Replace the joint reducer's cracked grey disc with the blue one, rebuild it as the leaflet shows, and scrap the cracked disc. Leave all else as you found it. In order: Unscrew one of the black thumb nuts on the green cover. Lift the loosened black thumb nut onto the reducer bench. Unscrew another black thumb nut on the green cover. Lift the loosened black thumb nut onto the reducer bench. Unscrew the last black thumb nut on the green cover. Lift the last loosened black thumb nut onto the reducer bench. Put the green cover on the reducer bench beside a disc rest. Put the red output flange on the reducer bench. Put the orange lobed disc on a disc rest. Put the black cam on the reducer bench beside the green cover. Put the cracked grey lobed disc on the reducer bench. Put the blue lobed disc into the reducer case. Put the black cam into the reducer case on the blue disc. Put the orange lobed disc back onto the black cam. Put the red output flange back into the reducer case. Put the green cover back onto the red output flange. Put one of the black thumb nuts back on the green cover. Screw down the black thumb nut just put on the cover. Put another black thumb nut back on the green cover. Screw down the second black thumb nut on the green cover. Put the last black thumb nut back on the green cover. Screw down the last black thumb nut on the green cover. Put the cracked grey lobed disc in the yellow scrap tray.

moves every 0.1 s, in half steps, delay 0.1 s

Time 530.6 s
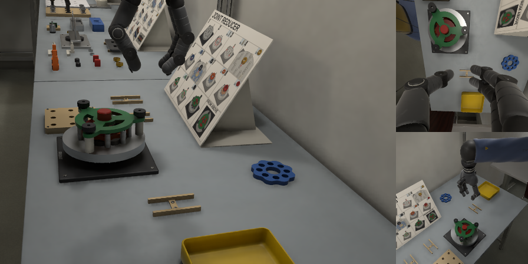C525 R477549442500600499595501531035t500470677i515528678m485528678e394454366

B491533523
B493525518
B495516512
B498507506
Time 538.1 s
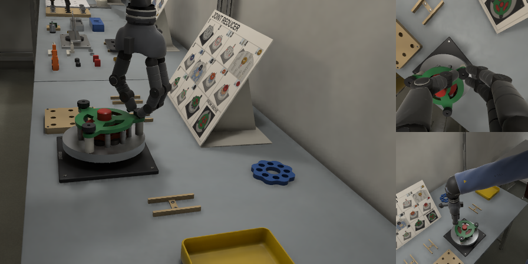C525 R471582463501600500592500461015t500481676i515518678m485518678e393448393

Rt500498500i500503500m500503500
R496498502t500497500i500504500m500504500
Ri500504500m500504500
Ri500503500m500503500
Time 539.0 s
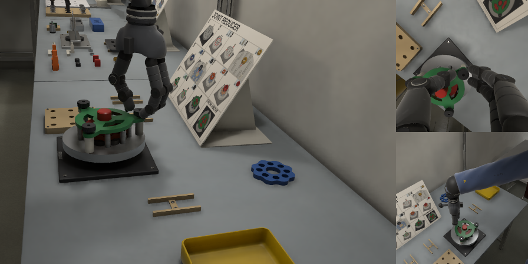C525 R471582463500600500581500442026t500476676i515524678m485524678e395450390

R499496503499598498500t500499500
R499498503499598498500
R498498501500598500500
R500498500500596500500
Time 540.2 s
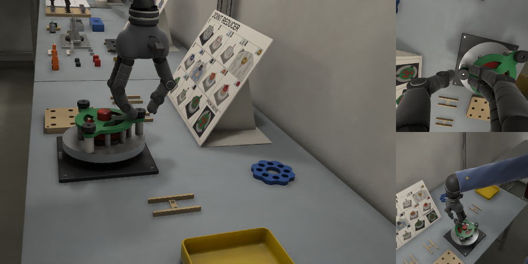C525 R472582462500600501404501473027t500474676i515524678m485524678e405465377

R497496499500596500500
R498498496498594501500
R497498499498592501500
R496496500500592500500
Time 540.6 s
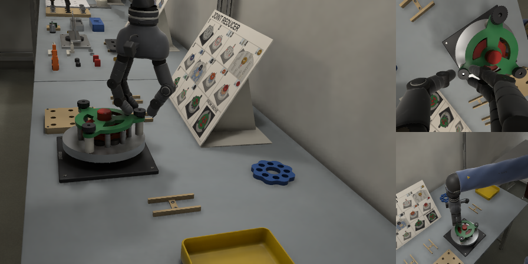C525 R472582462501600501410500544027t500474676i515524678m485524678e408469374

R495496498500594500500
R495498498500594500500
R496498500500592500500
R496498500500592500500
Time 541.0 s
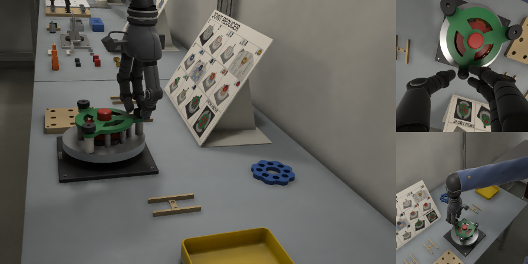C525 R472582462501600501462499592027t500474676i515524678m485524678e410473371

R496496502500592500500
R496496500500594500500
R494498501500594500500
R495498503500594500500
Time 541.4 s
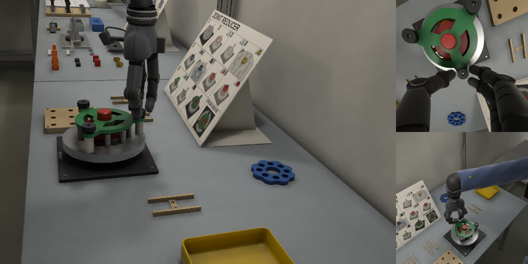C525 R472582462501600501532499595027t500474676i515524678m485524678e412476369

R495496503501592502500
R495496503501592502500t500502500i500498500m500497500
R496496502500592500500t500505500i500495500m500495500
R497496504500594500500m500495500
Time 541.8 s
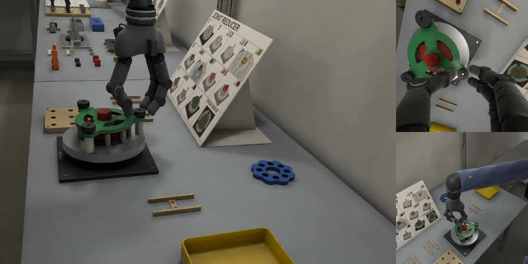C525 R471582462501600501586499551026t500475676i515523678m485523678e414479368

R497498504500570500500t500505500i500495500m500495500
R496498502500532500500t500499500i500495500m500495500e501500502
R496498500500486500500t500499500i500495500m500499500e485476510
R497498499500440500500t500503499i500499499m500498499
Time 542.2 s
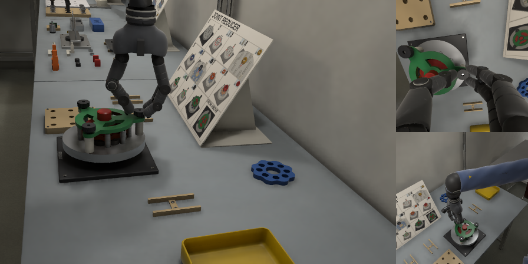C525 R471582462501600501599499514018t500478677i515518678m485519679e413477370

R497496499500414500500t500507498i500496498m500495498
R498498496500406500500t500511496i500494497m500493497
R499496498502404499500i500493497m500492497
R499496498502404499500
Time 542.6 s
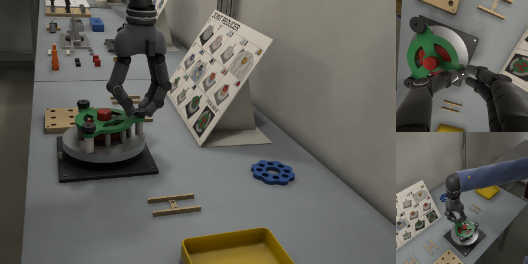C525 R471582462500600501571499570016t500480676i515517678m485518678e411473371

R499498498499404498500
R500496500499408498500t500509497
R500496500500410500500i500494498
R500498500500410500500e501500502
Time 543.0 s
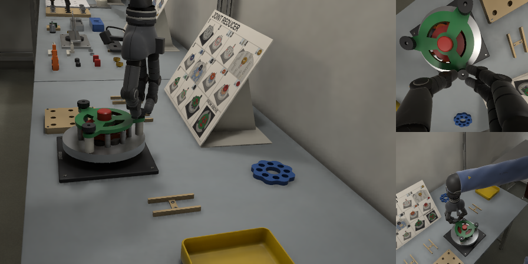C525 R471582462501600501507499600015t500480676i515517677m485518678e408470373

R501496502500408500500
R501496502500408500500
R501498502501406497500
R501498502501406497500
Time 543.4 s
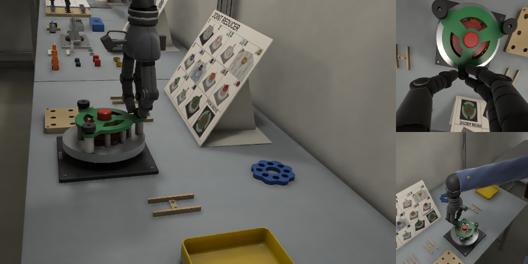C525 R472582462500600501441500581015t500480676i515517677m485518678e407467375

R499496503500406500500
R499498503500404500500
R499498503502404499500
R497496504502406499500
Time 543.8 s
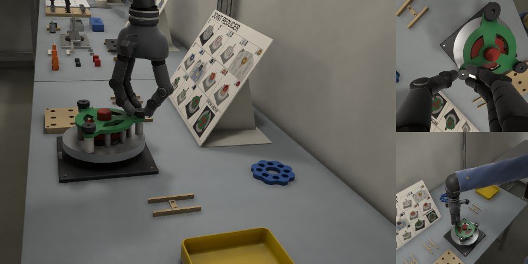C525 R472582462500600501402500520015t500480676i515518677m485518678e404463378

R497498504499406498500
R497498504499406498500
R497498504500406500500
R496498502502406499500
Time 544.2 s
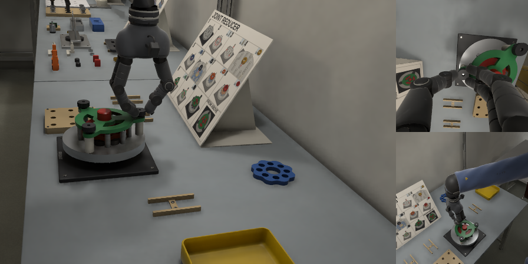C525 R472582463500600500413500451015t500480676i515518678m485518678e402458383

R495498503502406499500
R495498503500406500500
R495498503500406500500
R494498501500404500500
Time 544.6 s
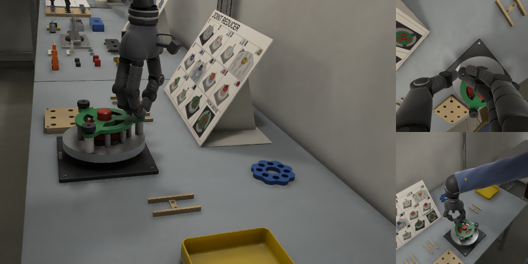C525 R472582463500600500468500405015t500481676i515518677m485518678e398454387

R496498500502406499500
R496498500502406499500e486482521
R495498498500406500500
R495498498500406500500
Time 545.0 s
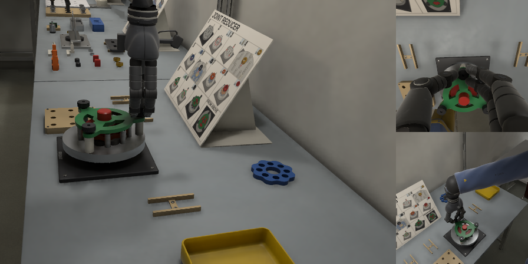C525 R471582463500600500540500408015t500480676i515518677m485518678e394449392

R495500498502406499500
R495498498502404499500e496496505
R496498497500414500500t500506498i500495499m500494498e504504495
R497500499500452500500t500502500i500499500m500498500e511512487
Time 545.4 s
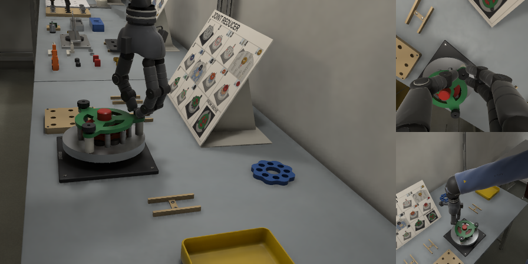C525 R471582463500600501590500457015t500481676i515518677m485518678e392447394

Rt500499500i500501500m500501500e516516483
R497498499t500498500i500502500m500502500
Rt500497500i500503500m500504500
Rt500497500i500503500
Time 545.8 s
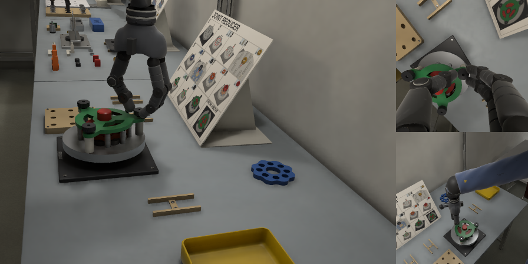C525 R471582462500600501595500469019t500478676i515519678m485520678e393448392

Ri500503500m500503500
R498498501500510500500i500503500
R498496501500544500500i500501500
R498496501499578498500i500501500m500501500
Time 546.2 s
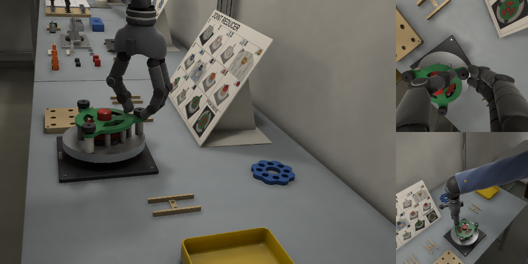C525 R471582463500600501592500462025t500476676i515523678m485523678e394449391

R500498500499592498500t500499500i500501500
R499498503500596500500
R499496503500594500500
R499496503500594500500
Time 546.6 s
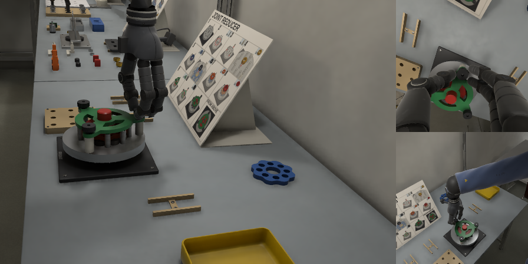C525 R471582463501600501546500411026t500475676i515524678m485524678e397454386

R499496503500596500500
R500498500500594500500
R500498500498594501500
R500498500498596501500
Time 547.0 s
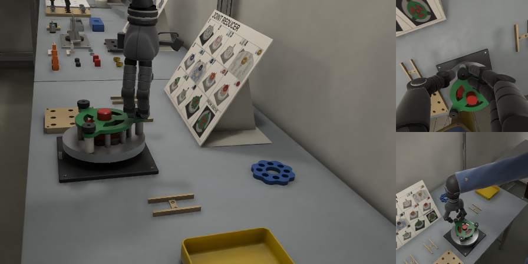C525 R472582463501600501476501403027t500475676i515524678m485524678e401458382

R498498501500594500500
R499496498500594500500
R499496498500594500500
R498498501500594500500
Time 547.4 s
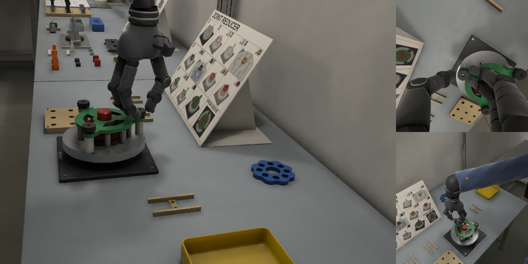C525 R472582462500600501417501444027t500475676i515524678m485524678e404463378

R497498499498592501500
R497496499498594501500
R497496499500594500500
R497496499500594500500
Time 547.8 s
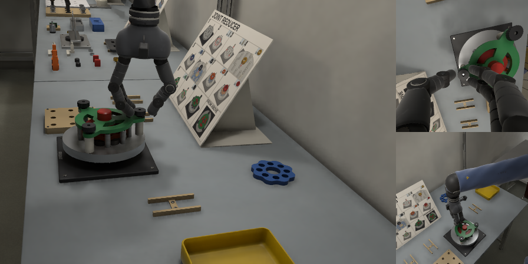C525 R472582462500600501401500513027t500475676i515524678m485524678e407468375

R496496497500594500500
R497498499500594500500
R496498500498594501500
R496496500498594501500
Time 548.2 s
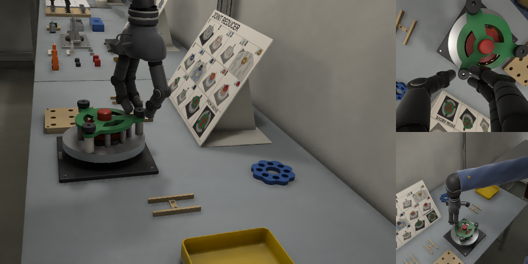C525 R472582462501600501434500575027t500475676i515524678m485524678e410472372

R496496500500594500500
R494498501500594500500
R494498501500594500500
R496498500500594500500
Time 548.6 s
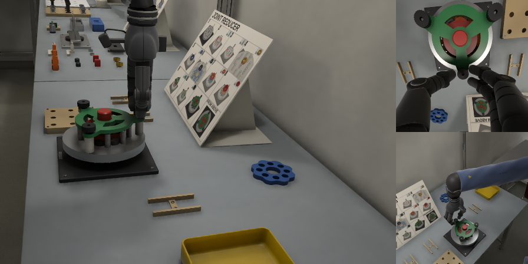C525 R472582462501600501501499600027t500475676i515524678m485524678e412475370

R496496500500594500500
R495496503500594500500
R495496503500594500500
R495496503500594500500t500505500i500496500m500495500
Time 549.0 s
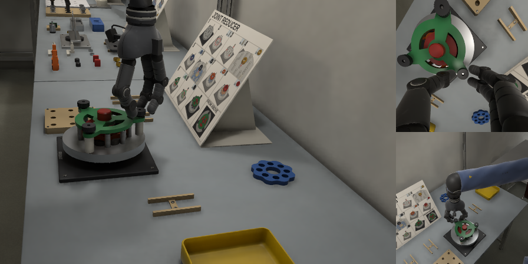C525 R471582462501600501567499574027t500475676i515524678m485524678e414478369

R495496503500594500500
R497498504500590500500i500496500m500495500
R497498504500556500500t500499500i500496500m500495500
R496498502500514500500i500496500m500495500e495492503
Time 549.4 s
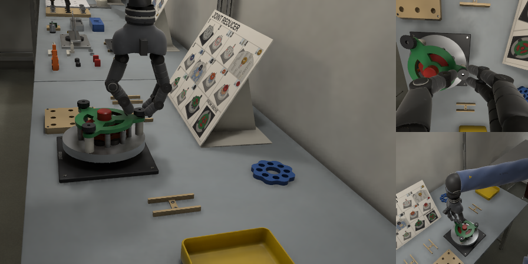C525 R471582462501600500599499516019t500478677i515520678m485520678e415480368

R497498499500466500500i500496500m500499500e480472510
R497496499500428500500t500502500i500499500m500498499
R497496499500410500500t500506498i500498499m500496498
R499498498500406500500t500509497i500495498m500493497
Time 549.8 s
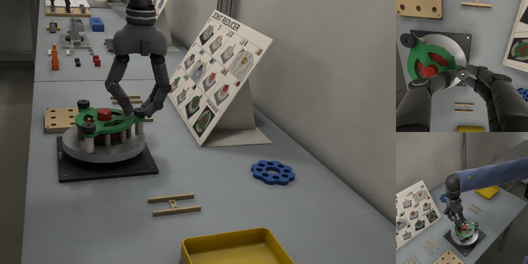C525 R471582462501600500588499547018t500477677i515518678m485518678e412474371

R499496498502404499500t500510496i500493497m500492497
R499496498502406499500t500509497
R499496498500406500500
R500496500500408500500i500493498
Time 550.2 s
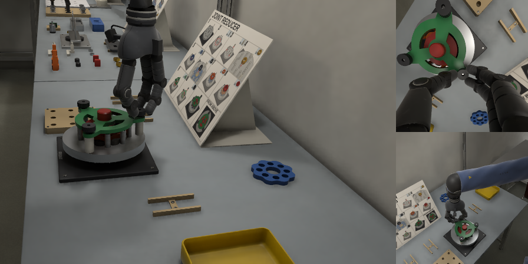C525 R471582462501600501534499594016t500479676i515518678m485517678e409471372

R500496500499410498500
R500496500499410498500e501500502
R500496500500408500500
R500498500500406500500
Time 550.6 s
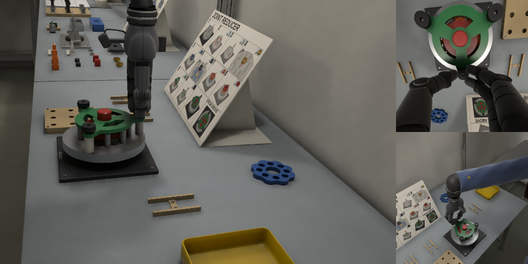C525 R472582462501600501466500594016t500480676i515518678m485517678e408470374

R501496502499406498500
R501496502500406500500
R499498503502406499500
R499498503502406499500
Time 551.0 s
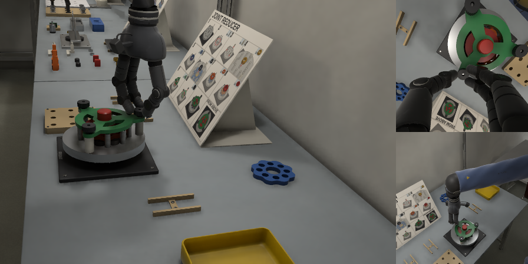C525 R472582462500600501412500547016t500480676i515518678m485517678e406465376

R498496501499406498500
R499498503499404498500
R498498501500406500500
R498496501502406499500
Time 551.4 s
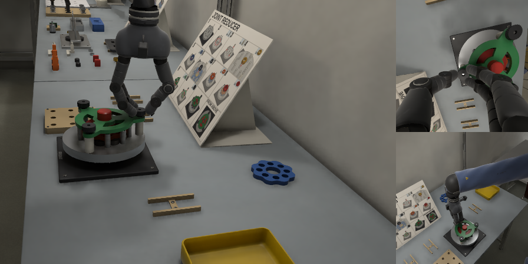C525 R472582463500600500403500477016t500480676i515518678m485517678e403461381

R498498501502406499500
R496498502500404500500
R496498502499406498500
R496498502501406497500
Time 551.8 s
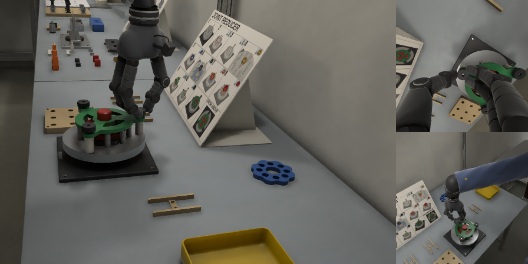C525 R472582463500600500443500418016t500480676i515518678m485518678e400456385

R496498500502406499500
R497498499500404500500
R496498500500404500500
R496498500500406500500e485480524
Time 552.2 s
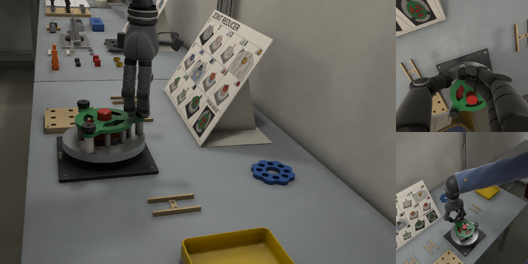C525 R472582463500600500512500401016t500479676i515517678m485517678e396452389

R496498497500406500500
R495498498502406499500
R496498497502406499500
R496498497500406500500e497492511
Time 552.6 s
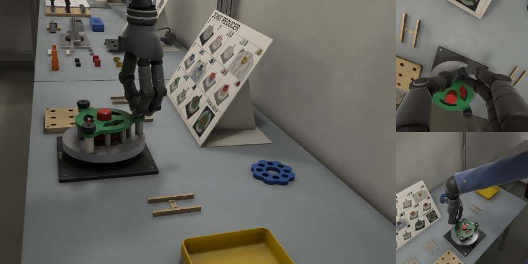C525 R471582463501600501575500434016t500479676i515517678m485517678e392447394

R497498499500428500500t500505498i500496498m500497499e507504496
R497498499500466500500t500501500i500499500m500501500e514514484
Rt500499500i500502500m500502500
Rt500497500i500503500m500503500
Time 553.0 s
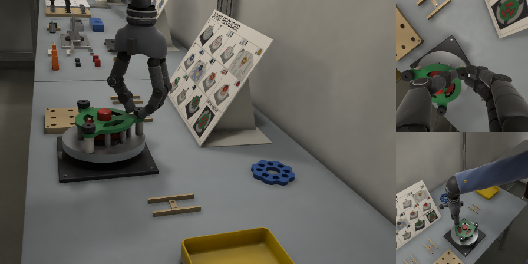C525 R471582462500600501595500470017t500478676i515518678m485517678e393448392

Rt500496500i500504500m500504500
hold
Rt500499500
R496496502500522500500i500503500m500503500
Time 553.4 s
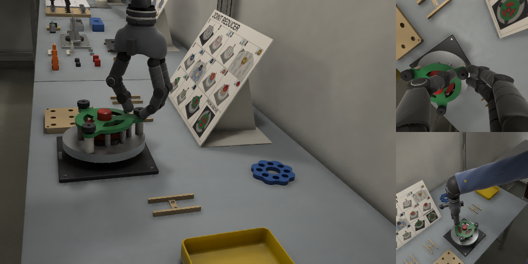C525 R471582462500600500595500470025t500474677i515522678m485521678e393448392

R497496504500560500500i500502500
R500496504500586500500
R499498503500594500500
R499496503500596500500m500501500
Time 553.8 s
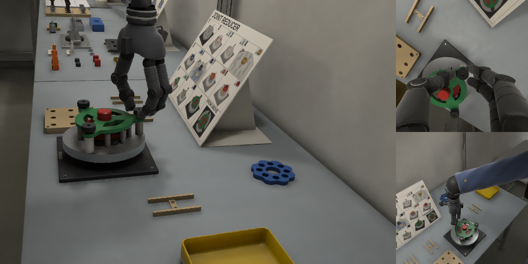C525 R471582463500600501570500429027t500475676i515524678m485523678e396452388

R498496501500594500500
R499498503498594501500
R498498501498594501500
R498498501499594498500
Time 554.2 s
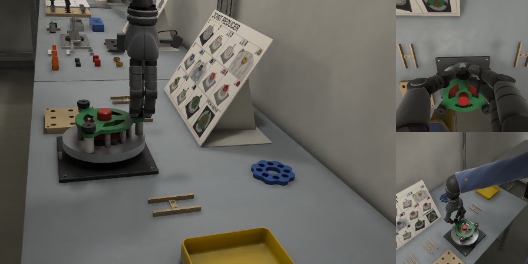C525 R472582463500600501505501400027t500475676i515524678m485524678e400456384

R500496500499594498500
R500496500500594500500
R500498500500594500500
R499498498498594501500
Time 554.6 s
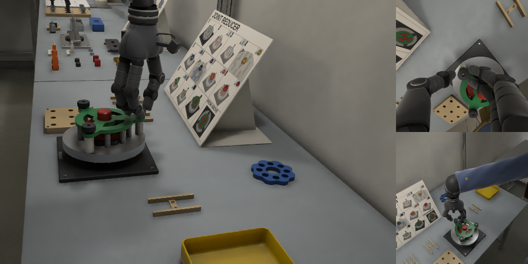C525 R472582463501600501437501422027t500475676i515524678m485524678e403461380

R497496499500594500500
R497496499500594500500
R499498498500594500500
R498498501500594500500
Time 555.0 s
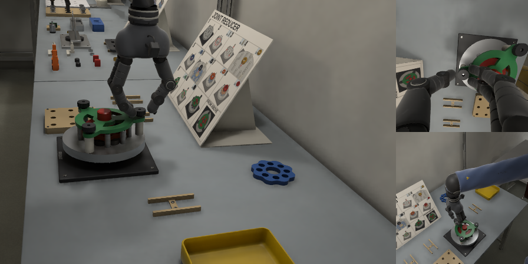C525 R472582462501600501401501484027t500475676i515524678m485524678e406466376

R497496499500596500500
R496496497500596500500
R496498497498594501500
R496498500498592501500
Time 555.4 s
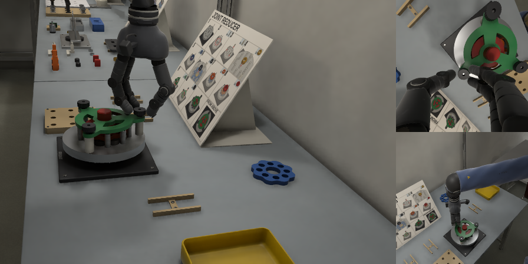C525 R472582462501600501416500554027t500475676i515524678m485524678e409470373

R496496500500592500500
R496496500500596500500
R495498498500596500500
R494498501500594500500
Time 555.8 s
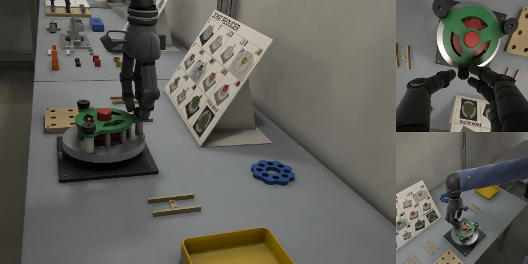C525 R472582462501600501473500596027t500475676i515524678m485524678e411474371

R494496501500594500500
R496496502500594500500
R496496502500594500500
R495498503500596500500
